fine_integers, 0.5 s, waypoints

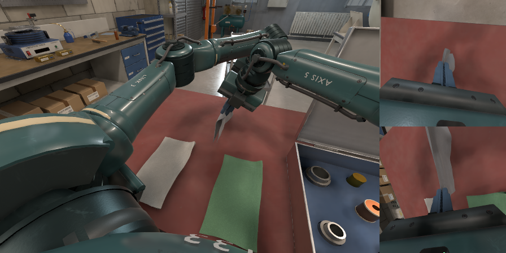R 471 255 138, 12 43 -90, 32 -87 -37, 2. L 642 318 138, 11 44 -89, 31 -87 -39, 2. Base. Head 43 40. Camera 91 58 419, 56 52 -64, 68 -73 0
47149,25519,13816,-26813,-4106,-2566,229,64166,31838,13837,-26663,-3979,-2471,218,0,0,0,7514,6988

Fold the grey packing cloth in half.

47146,25492,13803,-26814,-4107,-2557,310,64186,31823,13835,-26668,-3976,-2483,305,2,-5,-3,7504,6989
